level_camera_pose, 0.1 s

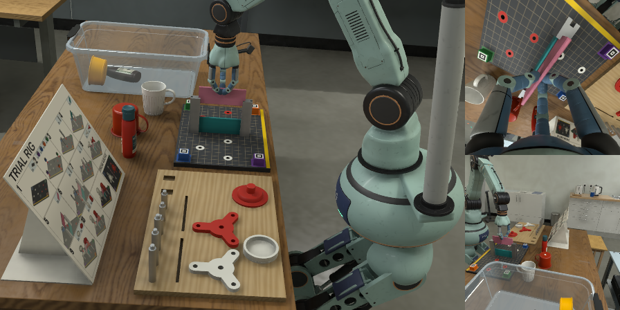R 26 695 1511, 2 100 7, 3 6 -100, 1, tips 0 -13 146, 5 4 146, -6 4 146. Base. Camera 862, 4 52 85, 100 -8 0
R506674628502600507503506400001t500500500i500500500m500500500 B500500500

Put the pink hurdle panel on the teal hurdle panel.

R506680628502600507503507400007t500516492i481488486m518489486
